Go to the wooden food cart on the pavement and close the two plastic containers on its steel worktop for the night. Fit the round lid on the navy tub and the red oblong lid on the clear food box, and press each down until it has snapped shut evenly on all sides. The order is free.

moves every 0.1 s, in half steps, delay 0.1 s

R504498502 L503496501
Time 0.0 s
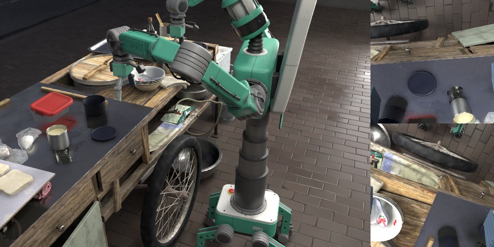C532 R490661663500600500470500404116e557592714 L441666570500600500471500404116e503610512

R504492502 L504490502
R503478501e493484497 L504478502e497484502
R503462501e493466497 L504462502e497466502
R503450501e496458498 L504448502e498456504
R504448502e496460498 L504448502e498458504
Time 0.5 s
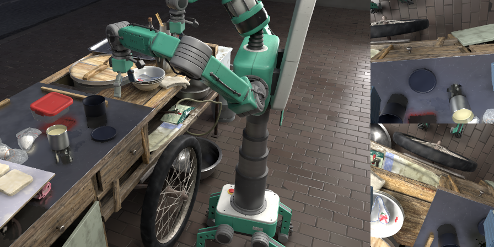C532 R490655663500600500470500404116e557588714 L441660570500600500471500404116e503606512

R504452502e496462498 L503452501e495460503
R504458502e493462497 L503456501e495462503
R503466501e492462498 L503464501e494464502
R503480501e490474499 L504480502e493474500
Re492492498
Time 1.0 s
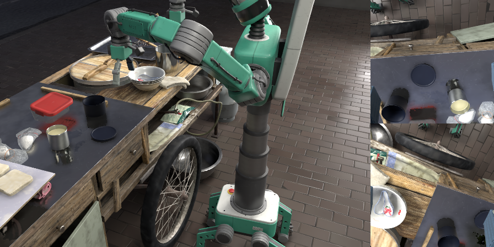C532 R490644663500600500470500404116e557575714 L441649570500600500471500404116e503593512

hold
hold
hold
L504494502
B500502504
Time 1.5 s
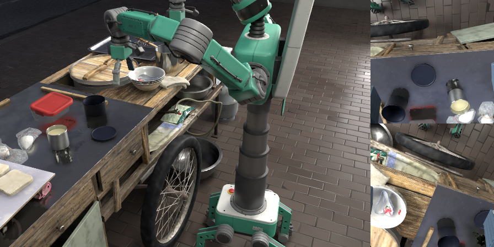C532 R490644663500600500470500404116e557575714 L441649570500600500471500404116e503593512

B499507515
B499514528
B498521541
L500500486 B498527552
B497531560
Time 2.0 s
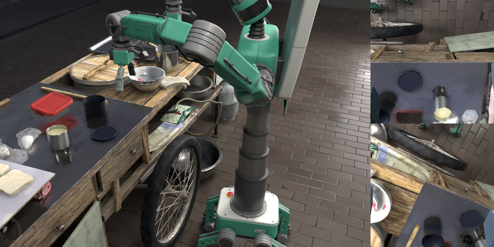C532 R486644648500600499480499402116e549575706 L446648552500600499480499402116e511593501

B496533567
B495535573
R507496503 B495535574
B495535573
B496533570
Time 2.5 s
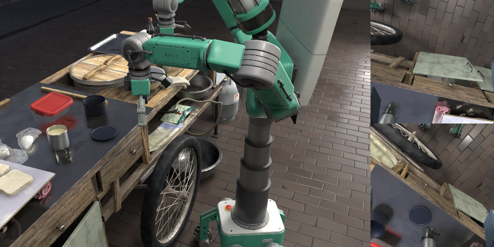C532 R480644601500600500507500400116e526575676 L468649497500600500507500400116e543593468

B496531564
B497527556
B498522546
B498516534
B499510521
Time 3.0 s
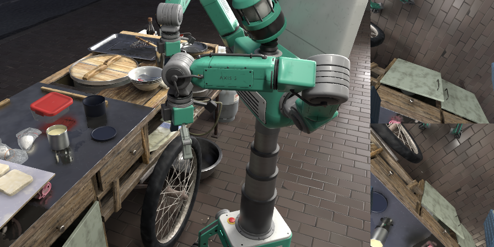C532 R486644562500600501529501404116e513575644 L497649458500600501529501404116e581593446

B501504509
B505500510
B512499522
B521500537
B528502550
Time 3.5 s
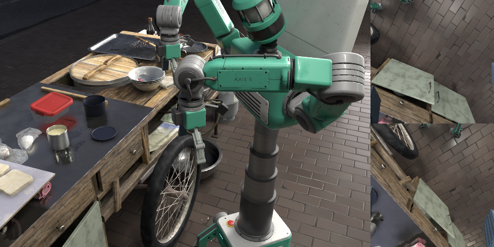C532 R483644555500600499536500407116e503575636 L502648453500600499536500407116e586593444

B533503561
B537503568
B539502570
B538501569
B536501566
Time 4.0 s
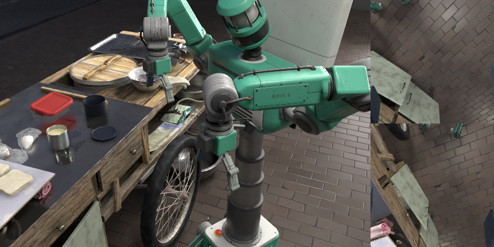C532 R475644520500600500558500419116e475575604 L519649425500600500559500419116e604593440

B532501558
B525500547
B518500534
B510500520
hold
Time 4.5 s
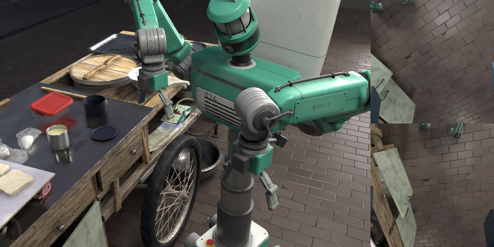C532 R474644499500600500570500429116e462575584 L533649413500600501570500429116e613593440

hold
hold
hold
hold
hold
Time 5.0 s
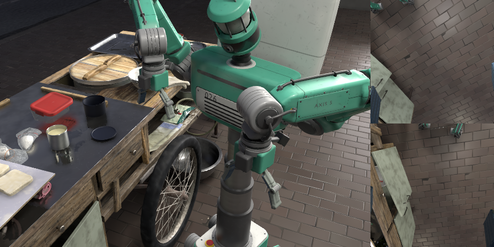C532 R474644500500600500571500429116e461575583 L533649413500600500571500429116e614593441

hold
hold
hold
hold
R483516530500508500500
R467534556500518500500
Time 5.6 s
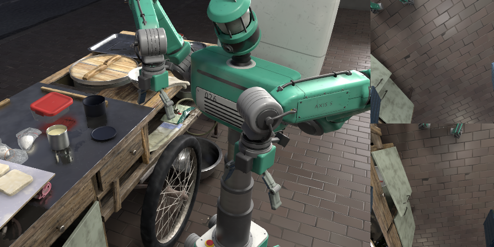C532 R475644499500600500571500429116e461575583 L533649413500600500571500429116e614593440

R456542573500524500500
R452546581500524500500e473500555
R452548581500524500500e472504556
R452548578500526500500e478504554
R454548577500526500500e483506551
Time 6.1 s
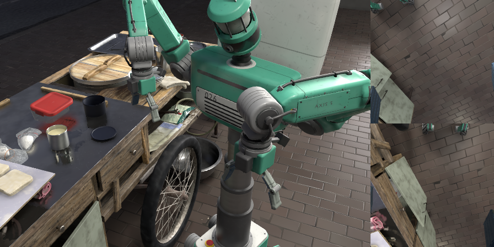C532 R463657517500600500555500416116e455574598 L533649413500600500571500429116e614593440

R454548577500524500500e483506551
R452548578501524502500e483508548
R452546578501526502500e485510547
R452548578500526500500
R454548577500526500500
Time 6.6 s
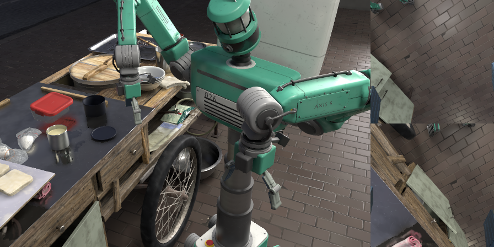C532 R449672540500600500530500405116e449577617 L533649413500600500571500429116e614593440

R454548577501524502500
R452548578501524502500e487514539
R452548578501526502500e485518540
R451548576501526502500
R451548576501524502500
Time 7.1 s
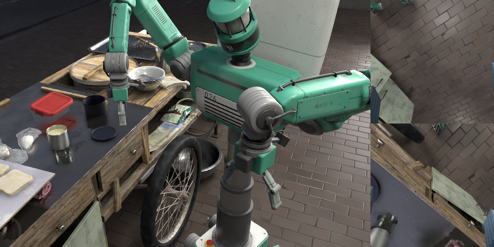C532 R437685559501600500509499400116e447580627 L533649413500600500571500429116e614593440

R454548577501524502500e509494504
R454548577501526502500e513488487
R453546575501526502500e497498492
R454550572501526502500e481512500
R454556570501528502500e472520497
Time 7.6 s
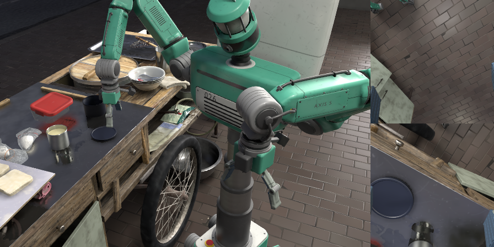C532 R425699579501600499485499401116e447581631 L533649413500600500571500429116e614593440

R459562562501526502500e466524484
R465564553501524502500e461526475
R475558542501522502500e459526474
R483546532501518502500e465524475
R490524518501510502500e480514480
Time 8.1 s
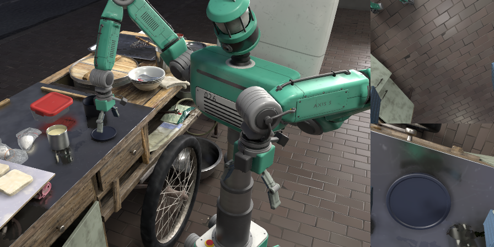C532 R414718596501600499460500408116e437589628 L533649413500600500571500429116e614593440

R499506506e492506488
Re498502494
hold
hold
hold
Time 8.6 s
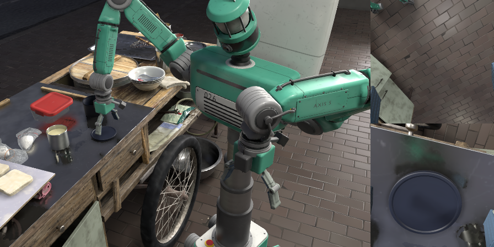C532 R413720597500600500458500409116e436590627 L533649413500600500571500429116e614593440

R503496501
R503494501
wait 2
R503496501
hold
R495506508
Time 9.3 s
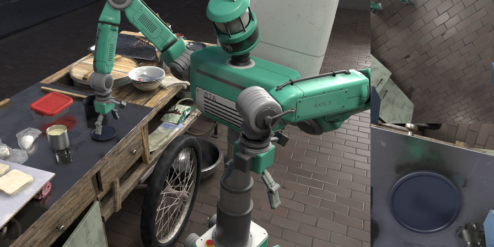C532 R413720597500600500458500409116e436589627 L533649413500600500571500429116e614593440

R479524518
R469536522
R474538519
R484534512e471528492
R494528506e476524485
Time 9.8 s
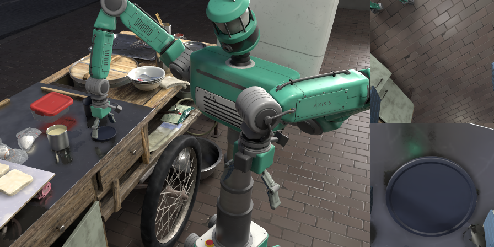C532 R407729601501600500458500409116e429597628 L533649413500600500571500429116e614593440

R501520502e484516482
R503508501e492508488
Re497502495
hold
R503496501501500502487
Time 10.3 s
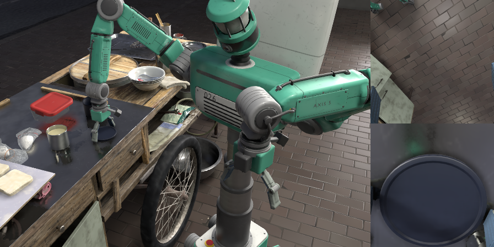C532 R407732602500600500458500409116e427599625 L533649413500600500571500429116e614593440

hold
hold
hold
hold
hold
hold
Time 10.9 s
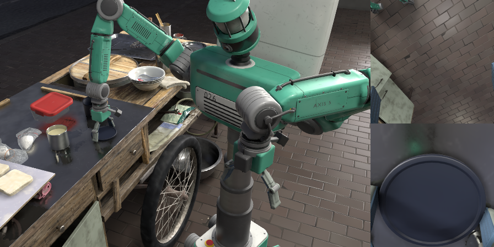C532 R407732602500600500458500409109e427598624 L533649413500600500571500429116e614593440

hold
R501468513
R500440526e541474571
R502426532e554466570
R500424538e558456539
R498428549e558454520
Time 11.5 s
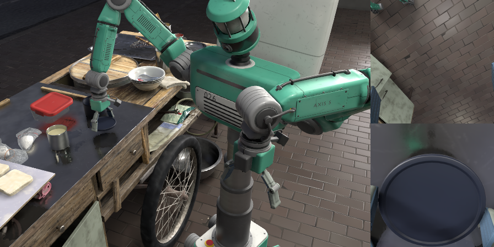C532 R406720607499600500458500409109e436593635 L533649414500600500571500429116e614593440

R497442562e550454492
R495464577e533466477
R492484588e514482481
R493496593500500500500e503496493
R494500594e497502499
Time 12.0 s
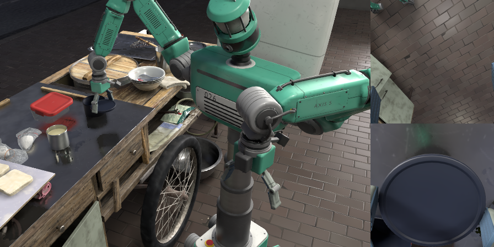C532 R405710627500600500458500409109e448583636 L533649413500600500571500429116e614593440

R494500584e495506503
R495500567e492508503
R498498537e493504500
hold
R503496501
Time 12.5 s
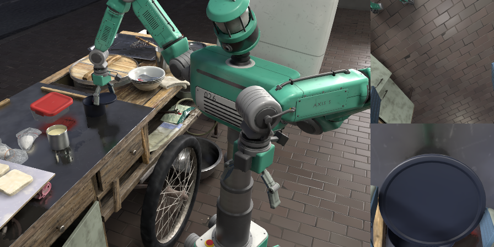C532 R403710644500600500458500409109e447584638 L533649413500600500571500429116e614593440

hold
hold
hold
R484500508503500505500e487506487
R466504517505500508500e475512480
R456506521505500511500e471516481
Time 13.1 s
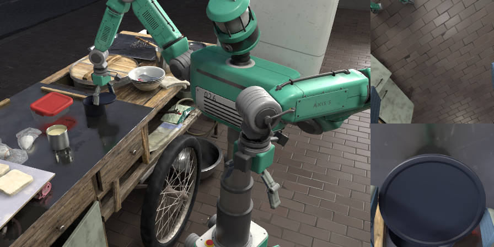C532 R401711645498600501458500409109e446584637 L533649413500600500571500429116e614593440

R456508521505500511500e472516482
R469506518504500510500
R480504510
R487504509502500503500
R488506508
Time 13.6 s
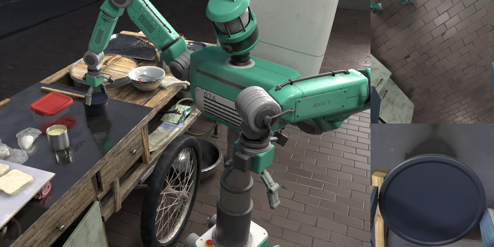C532 R391714650491599504458500409109e440588634 L533649413500600500571500429116e614593440

R490502504
R493498504
R495496503
R498496504
R498498501498500497500
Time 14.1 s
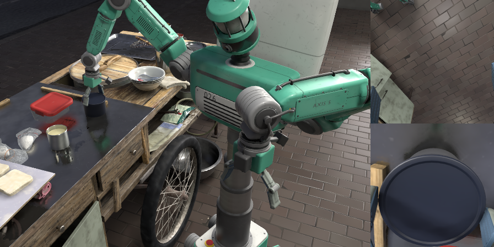C532 R388715651490599505458501409109e438590635 L533649413500600500571500429116e614593440

R498498501497500495500
R499500503497500495500
R501500502497500492500
R501500502497500492500
R501500502497500495500e488510496
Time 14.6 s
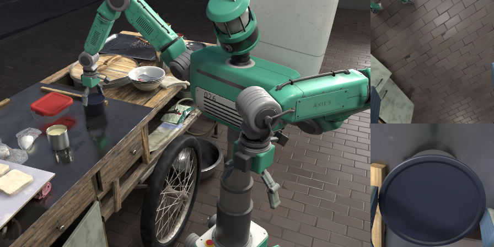C532 R387715651496600502458501409109e437592637 L533649413500600500571500429116e614593440

R501500502498500497500e487508491
R500500500498500497500e490508492
R502500499
R503500501
R503500501500500500500
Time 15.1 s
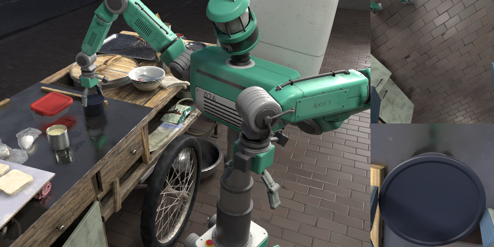C532 R386716652500600501458500409109e435594636 L533649413500600500571500429116e614593440

hold
hold
R503500501500500500510
hold
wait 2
R503488501
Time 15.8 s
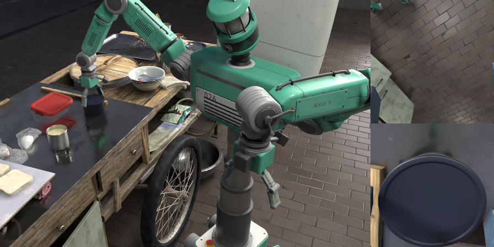C532 R386717652500600501458500409116e435594636 L533649413500600500571500429116e614593440

R504470500
R504464500499500498460e509482485
R504472500499500498460e503488479
R503484501500500500460e499496484
hold
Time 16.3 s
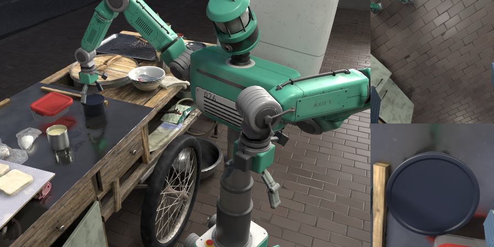C532 R387711652500600500458500409111e437591633 L533649413500600500571500429116e614593440

R503500501500500500460
R503510501500500500482
R502518499e484514494
R502520499e482514495
R503524501e484516501
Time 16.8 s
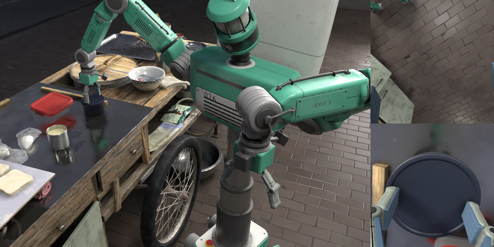C532 R386713651500600500458500409068e435592632 L533649413500600500571500429116e614593440

R504536502
R506540501
hold
hold
R504512502498500497518
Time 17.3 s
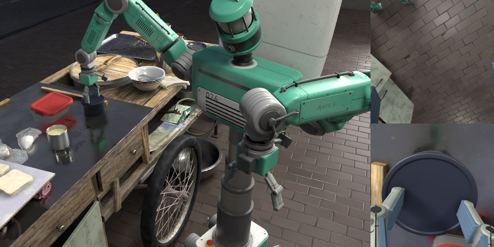C532 R386713651499600501458501409066e434593632 L534649412500600500571501429116e614593440

R503484501
R486460492
R467444478
R449456464
R433476455
